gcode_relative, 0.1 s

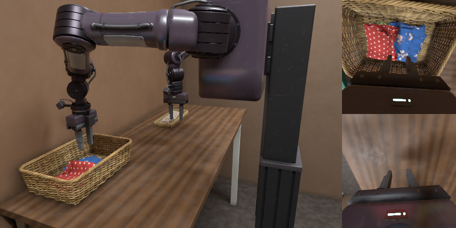R 349 -274 132, 0 0 -100, 100 -1 0, 39. L 557 126 128, 0 0 -100, 0 -100 0, 39. Base. Camera -78 786 489, 38 -88 -29, -92 -39 -3

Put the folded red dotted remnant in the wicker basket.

T2 G91 G1 X-2.8 Y2.7 Z12.1
